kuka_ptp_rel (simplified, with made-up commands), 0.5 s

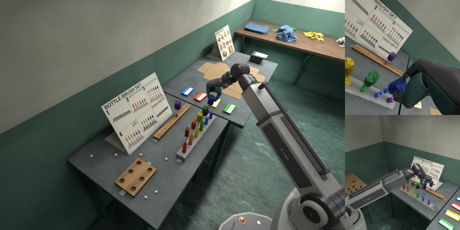R joints 30 111 128 13 -78 -22, 649 -284 236, -3 0 -100, 99 -13 -3, 11, tips 16 21 122, 16 62 122, 7 32 70, -8 29 65, -17 31 57. Torso joints 503. Base. Camera 353 583 874, 39 -64 -66, -82 -57 6

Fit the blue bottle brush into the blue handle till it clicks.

PTP_REL {A1 -0.61, A2 -1.31, A3 -0.8, A4 -1.25, A5 -0.47, A6 0.31}
GRIP(0.0)
